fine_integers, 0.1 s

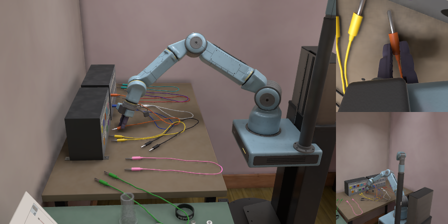R 731 15 25, 36 22 -91, 50 -87 -1, 12. Base. Camera 621 1401 748, -6 -90 -43, -100 7 1
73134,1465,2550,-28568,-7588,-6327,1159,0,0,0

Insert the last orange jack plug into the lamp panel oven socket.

71615,623,6349,-28580,-7578,-6346,0,4,-2,1
